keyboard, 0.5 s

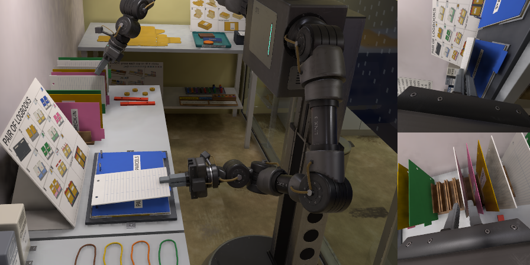R -364 589 1642, -57 82 -8, -13 0 99, 20. L -65 697 1044, -98 9 -15, 9 100 1, 2. Base. Camera 1616, 2 46 89, 100 -5 0

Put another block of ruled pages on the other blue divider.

R> a19 f28 s2 L> f9 x2
